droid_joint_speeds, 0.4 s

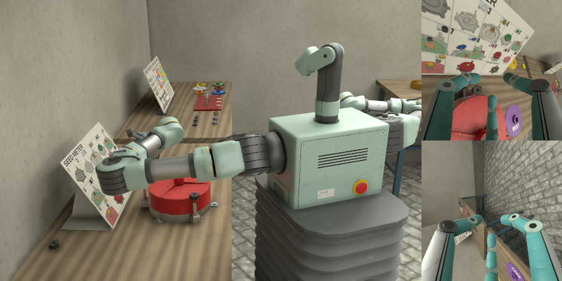R joints 80 66 -79 130 65 -100 -39, 557 -354 235, 79 -21 -58, -35 61 -71, 38, tips 0 -27 147, 23 14 146, -23 13 146. L joints 58 77 -55 130 65 -102 -84, 513 461 234, 73 38 -57, 60 6 80, 48, tips 0 32 146, 27 -16 146, -28 -15 147. Torso joints 375. Base. Camera -939 618 844, 89 -27 -37, -30 -95 -3

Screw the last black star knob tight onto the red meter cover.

[0.00, 0.00, 0.00, -0.01, 0.00, 0.01, -0.01, 0.74, 0.000, 0.000, 0.000, 0.000, 0.000, 0.000, 0.000, 0.000, 0.000, -0.19, 0.55, -0.06, 0.08, -0.11, 0.20, 0.63, 0.66, 0.000, 0.000, 0.000, 0.000, 0.000, 0.000, 0.000, 0.000, 0.000, 0.000, 0.000, 0.000, 0.000]
